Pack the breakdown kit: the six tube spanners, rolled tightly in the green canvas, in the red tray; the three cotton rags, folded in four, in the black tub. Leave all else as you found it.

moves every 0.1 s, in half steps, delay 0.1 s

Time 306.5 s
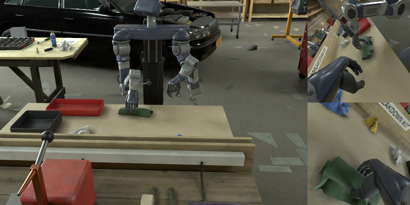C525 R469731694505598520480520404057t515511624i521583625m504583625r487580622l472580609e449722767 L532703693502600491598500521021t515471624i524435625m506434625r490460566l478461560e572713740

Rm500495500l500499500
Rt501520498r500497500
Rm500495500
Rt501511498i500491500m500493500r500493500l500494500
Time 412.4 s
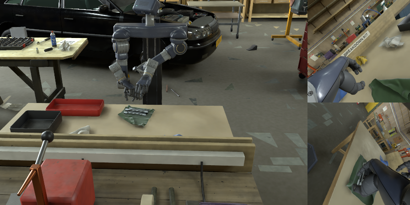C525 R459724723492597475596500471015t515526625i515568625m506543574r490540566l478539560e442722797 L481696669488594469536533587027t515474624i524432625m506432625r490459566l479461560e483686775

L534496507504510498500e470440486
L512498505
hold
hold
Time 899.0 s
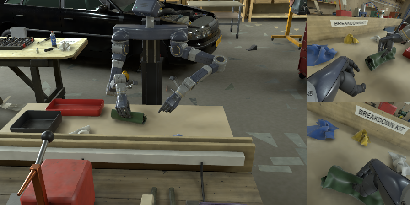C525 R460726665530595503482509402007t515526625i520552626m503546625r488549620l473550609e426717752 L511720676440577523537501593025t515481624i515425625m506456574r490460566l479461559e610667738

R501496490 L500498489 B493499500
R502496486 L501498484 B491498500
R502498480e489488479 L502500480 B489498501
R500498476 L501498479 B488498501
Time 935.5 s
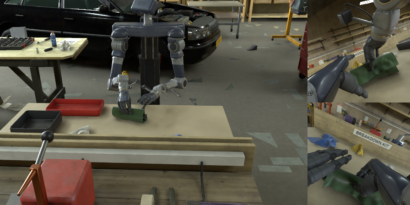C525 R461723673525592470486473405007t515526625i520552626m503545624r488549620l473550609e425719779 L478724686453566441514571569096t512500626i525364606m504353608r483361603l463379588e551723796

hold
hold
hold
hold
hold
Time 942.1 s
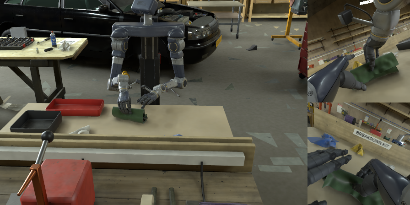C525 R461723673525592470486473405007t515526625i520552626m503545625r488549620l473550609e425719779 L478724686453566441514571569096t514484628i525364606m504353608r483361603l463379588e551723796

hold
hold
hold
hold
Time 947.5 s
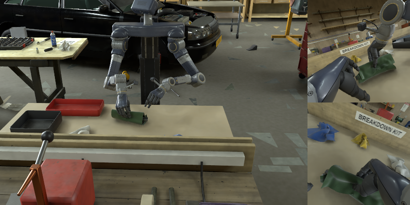C525 R460725664530595499484504401008t515526625i520552626m503546625r487549620l473550609e422707758 L490717685446577467521550584049t515504625i515423625m506457574r490460566l479461560e585705770

R500506489510500498500 L525496482520508502500t500491499i500503500m499500500
R500506489507500498500 L525496479521510503500t500494499m500500501
R500506489507500498500 L525496479520510505500t500490500l500501501
R500508489508500500500 L523498481519508504500t500489500
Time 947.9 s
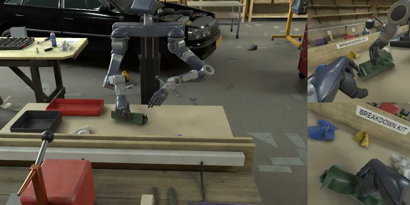C525 R460726662531595506484512402008t515526625i520552626m503546625r487549620l473550609e422703753 L495717681442580484526537589036t515493625i515425625m506457575r490460566l478461559e596685758

R498508490508500500500 L522500482520508502500t500489500
R498508493506500500500 L518500484517508502500t500495500i500507499m500500499l501500500
R498508493504502501500 L511504488514506502500t501483497i502520495m500500497r500500498l501499498
R498510496503502500500 L511504488514504502500t500499500i499500500m500499500r500500501l501500500e433314422
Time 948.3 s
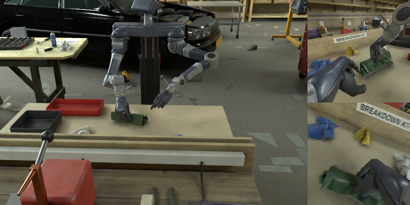C525 R460727660532594512484518403008t516526625i520552626m503546625r487549620l473550610e423700750 L499718678440580497531526591020t515481624i516434624m506457573r490460565l479461559e597655744

R500508494503500500500 L520500478513500501500t499500500i499492501m500500501e402322429
R498508493506500500500t501524493 L522496474514502502500r500500501l500500501e402378450
R498512493506500500500t501525492 L519502474516504504500t500501500e424438468
R498514493504500501500 L519508477517504502500e448478477
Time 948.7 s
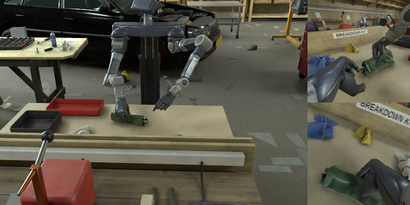C525 R460728658533593516484522404008t516525625i520551626m503545625r487549620l473550609e424698747 L503718673439579507533517593024t515481624i515426625m506457574r490460566l479461560e578628733

R498516493504500501500 L519510477517504502500e471502484
R498518493506500500500 L519512477517504502500e487518488
R498520493 L516512477517504502500e495526490
R498520493504500501500 L515508478514502502500e497526492
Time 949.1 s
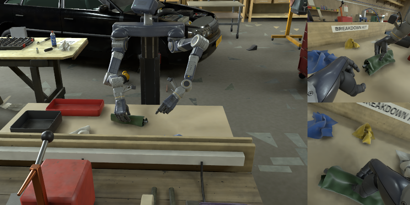C525 R460728657534592519485525404008t517524625i520548625m503545625r487549620l473550609e425695745 L507720668438576519536506593024t515480624i515426625m506457574r490460566l479461560e575630730

R498522496 L512508484513502501500e494522492
R499522499501502501500 L508506488e496512496
L503502494503500500500e497506497
L501500499
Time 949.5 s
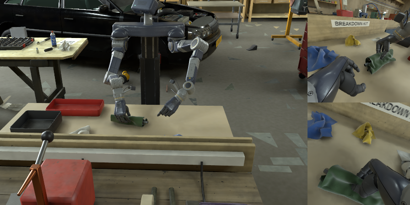C525 R460729655534592521485527405009t518523625i520548625m503546625r487549620l473549609e425693743 L509721666438574524537500593024t515480624i515426625m506457574r490460566l479461560e574633729

R497520506500500503500
hold
Rm502494497
hold
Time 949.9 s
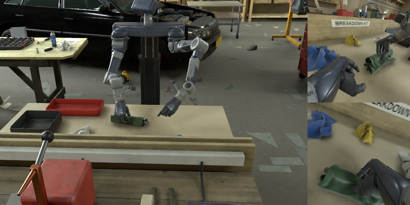C525 R460729655534592521485528405009t518524625i520548625m503548626r487549620l472549609e425693743 L509721665438574524537500593024t515480624i515426625m506457574r490460566l479461560e574633729

Rt499525494
Rt498520495i500491496m500495497r500501501
Rt497514498i500494498m500496498 L499500499
Ri500494498 L497502497
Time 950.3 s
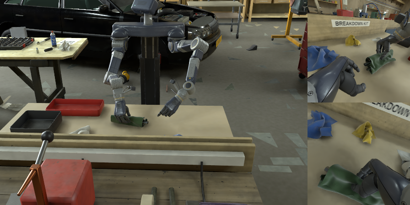C525 R460729655534592521485527405010t518523625i521548625m504547626r487550621l473549609e425693743 L509721665438574524536501593024t515480624i515426625m506457574r490460566l479461560e574633729

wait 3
R499514504
R499512504
R499510504
R499508504 L500498500
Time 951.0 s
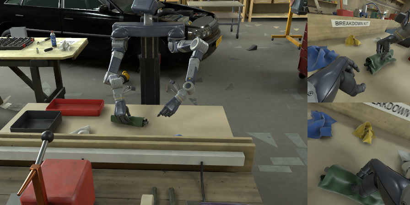C525 R460729655534592521485528405010t518523625i521549625m504547626r487550621l473549609e425693743 L509722665438574524536500593024t515480624i515426625m506457574r490460566l479461560e574634729

hold
hold
Rm500497498
L499500501
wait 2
L494504500t500505500i500495500
R499508504 L489508498t500508500i500492500e497518494
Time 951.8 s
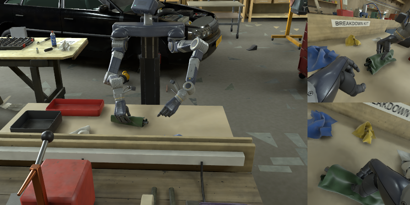C525 R460729655534592521485528405010t518523625i521549625m504548626r487550621l473549609e425693743 L509722665438574524536500593024t515481624i515426625m506457574r490460566l479461560e574634729

L483512495500498500500e495522493
R497506503 L481514494e493522493
L479514494500498500500e488526489
R499504504 L479514494e488522492
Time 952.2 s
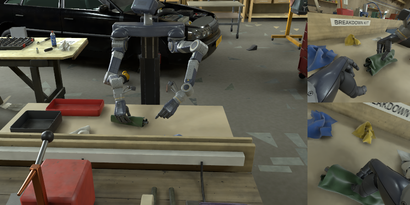C525 R460729655534592521485528405010t518523625i521549625m504548626r487550621l473549609e425693743 L505725663438574524536500593035t515488624i515418625m506457574r490460566l479461560e573638728

L480514492500498500500e487524491
R497502503 L480514492e488526492
L480514495500498500500e490524493
L483510495500498500500e490522493
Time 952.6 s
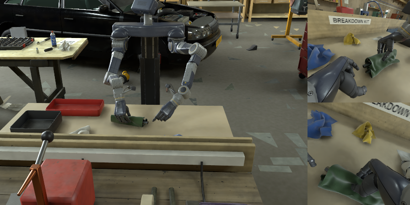C525 R460729656533592521484528405010t518523625i521549625m504548626r487550621l473549609e425693743 L501728661437574523534500594035t515488624i515418625m506457574r490460566l479461560e571643726

L487508496e491520495
L491506498e494516497
R499502501 Le499512499
hold
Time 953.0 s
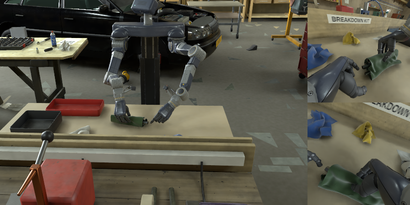C525 R460729656533592521484528405010t518523625i521549625m504548626r487550621l473549609e425693743 L498730660437574523534500594035t515488624i515418625m506457574r490460566l479461560e570646726

hold
hold
hold
hold
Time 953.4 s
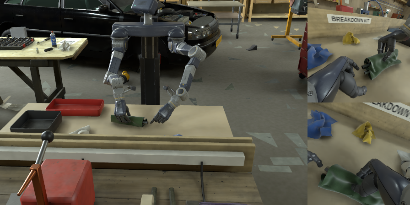C525 R460729656533592521484528405010t518523625i521549625m504548626r487550621l473549609e425693743 L498730660437574523534500594035t515488624i515418625m506457574r490460566l479461560e571646726

hold
L500498503
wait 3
L497498503
L494498503
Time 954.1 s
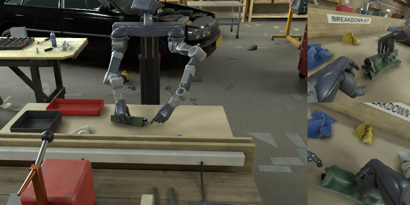C525 R460729656533592521484528405010t518523625i521549625m504548626r487550621l473549609e425693743 L498730660437574523534500594035t515488624i515418625m506457574r490460566l479461560e571645726

L490500505500498500500
L489502506e501508501
L487500505e500512500
L489500503e497506500
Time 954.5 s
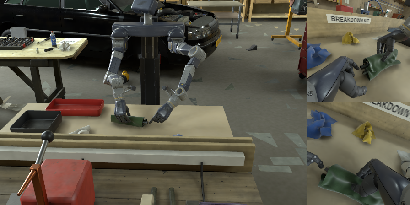C525 R460729656533592521484528405010t518523625i521549625m504548626r487550621l473549609e425693743 L496730661437574522533500594035t515488624i515418625m506457574r490460566l479461560e571646726

L489500503
L490500505
L489500506
L486498506
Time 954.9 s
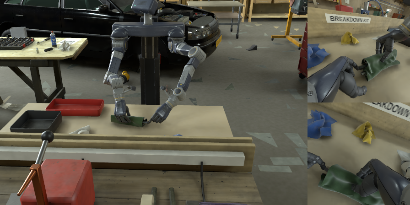C525 R460729656533592521484528405010t517523625i521549625m504548626r487550621l472549609e425693743 L494730661437574522533500594035t515488624i514418625m506457574r490460566l479461560e570647726

L486500506
L485500508
R500502503 L482500508i501499501
L482500508i502499501
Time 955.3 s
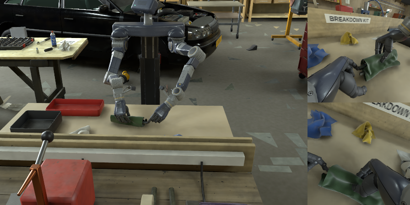C525 R460729656533592521484528405010t515523625i521549625m504548626r487550621l472550609e425693743 L493730662437574522532500595035t515488624i514418625m506457574r490460566l479461560e570646726

L481500509
L481500509
L482498508
L485498508
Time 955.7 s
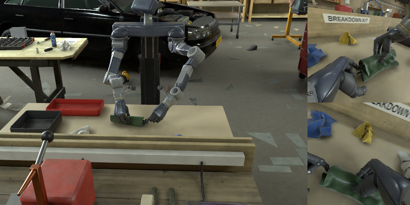C525 R460729656533592521484528405010t515523625i521549625m504548626r487550621l472550609e425693744 L490730662437574522532500595036t515489624i515417626m506457574r490460566l479461560e569646725

L486498506i502500500
hold
hold
hold
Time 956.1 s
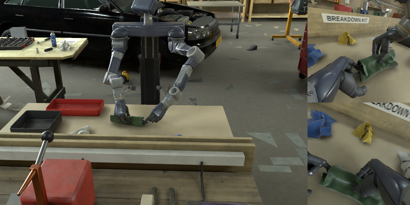C525 R460729656533592521484528405010t515523625i521549625m504548626r487550621l472550609e425693744 L489730663437574522532500595036t515489624i515418625m506457574r490460566l479461560e568646725

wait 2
L499498504
L506500503i501500500
L513500501
L517500499
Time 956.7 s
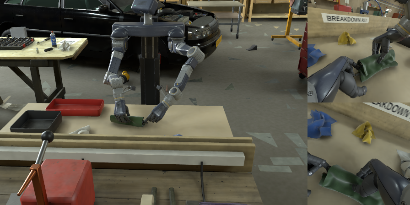C525 R460729656533592521484528405010t515523625i521549625m504548626r487550621l472550609e425693744 L490730663437574522533500594036t515489624i516417626m506457574r490460566l479461560e569647725

L521498498i499500500
L521500498
L518500501500502500500
L517502508
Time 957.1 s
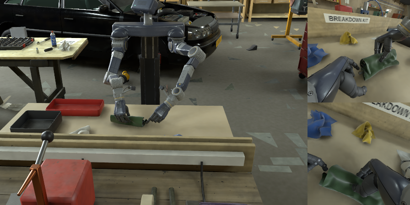C525 R460729656533592521484528405010t515523625i521549625m504548626r487550621l472550609e425693744 L494730662437574522533500594036t515489624i515417625m506457574r490460566l479461560e571647726

L516502512
L512504517
L509504517
L506504517
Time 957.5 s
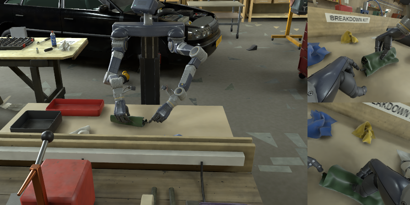C525 R460729656533592521484528405010t515523625i521549625m504548626r487550621l472550609e425693743 L497731665437574523534500594036t515489624i515417625m506457574r490460566l479461560e574647728

L499502516
L492502514
L492502509
L495502506
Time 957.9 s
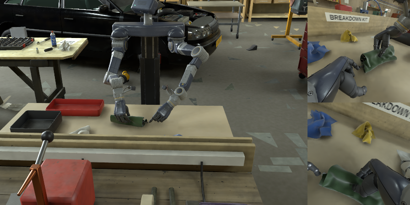C525 R460729656533592521484528405010t515523625i521549625m504548626r487550621l472550609e425693743 L496732668437574523534500594036t515489624i515417625m506457574r490460566l479461560e576647728

L496500504
hold
hold
hold
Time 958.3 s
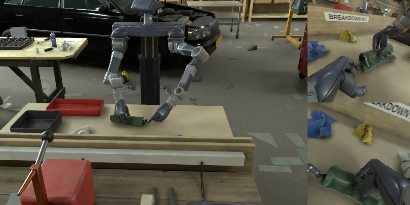C525 R460729656533592521484528405010t515523625i521549625m504548626r487550621l472550609e425693743 L496732668437574523534500594036t515489624i515417625m506457574r490460566l479461560e576647728

hold
L496500502
L493500502
L489498503
L489498503
L487498505
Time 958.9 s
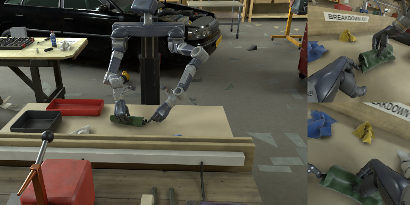C525 R460729656533592521484528405010t515523625i521549625m504548626r487550621l472550609e425693743 L494732668437574523534500594036t515489624i515418625m506457574r490460566l479461560e575647728

L487500505499500499500
L487500505
L489500503
L490498502500498500500
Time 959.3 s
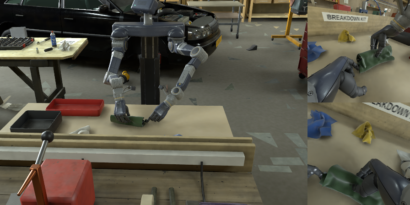C525 R460729656533592521484528405010t515523625i521549625m504548626r487550621l472550609e425693743 L492732669437575522534500594036t515489624i515418625m506457574r490460566l479461560e574647727

L492498503
L492500503
Li499499500
hold
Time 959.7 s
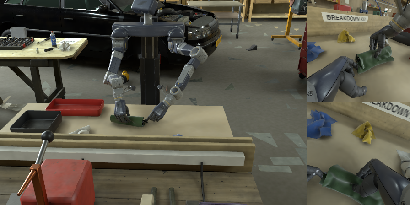C525 R460729656533592521484528405010t515523625i521549625m504548626r487550621l472550609e425693743 L490732669437575522533500594036t515489624i515418625m506457574r490460566l479461560e573647727

hold
hold
L508500500i500498500
L518498498
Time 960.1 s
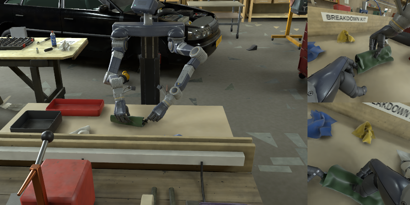C525 R460729656533592521484528405010t515523625i521549625m504548626r487550621l472550609e425693743 L490732669437575522533500594036t515489624i515418625m506457574r490460566l479461560e573647727

L528496493
L531494490500502500500
L532494489
L531492487i500501500
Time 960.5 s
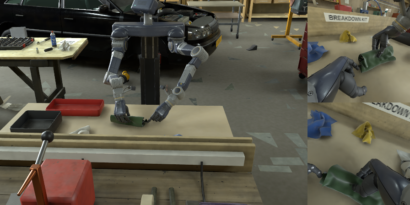C525 R460729656533592521484528405010t515523625i521549625m504548626r487550621l472550609e425693743 L496731667437575522534500594036t515489624i515417625m506457574r490460566l479461560e576646728

L529490486
L528488485
L528486485e509508502
L528488485
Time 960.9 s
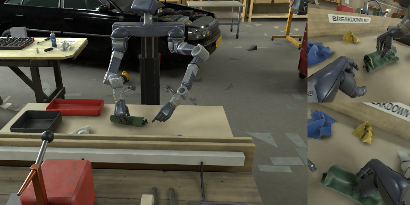C525 R460729656533592521484528405010t515523625i521549625m504548626r487550621l472550609e425693743 L503729664437575522534500594036t515489624i515418625m506457574r490460566l479461560e577646729

L525488485
L522490488
L517492491e504510501
L511494494e504512501
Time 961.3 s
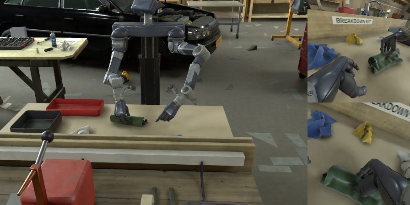C525 R460729656533592521484528405010t515523625i521549625m504548626r487550621l472550609e425693743 L508727661437575522534500594036t515489624i515418625m506457574r490460566l479461560e579646730

L506496497
hold
hold
L493502505
